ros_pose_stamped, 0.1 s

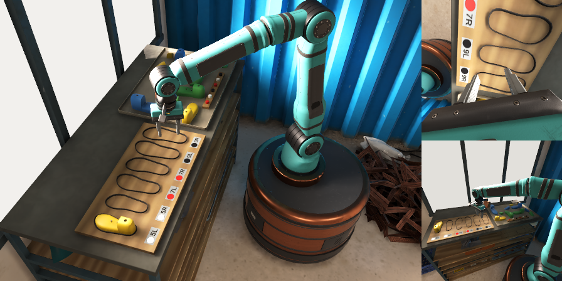R 538 415 105, 0 0 -100, 86 50 0, 56. Camera 61 1299 1025, 24 -68 -70, -94 -34 1
pose: {position: {x: 0.5376, y: 0.4147, z: 0.1049}, orientation: {x: 0.498, y: 0.867, z: 0.002, w: 0.000}}
gripper: {position: 0.0559}

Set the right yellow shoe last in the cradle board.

pose: {position: {x: 0.5413, y: 0.3312, z: 0.1017}, orientation: {x: 0.607, y: 0.795, z: 0.002, w: 0.000}}
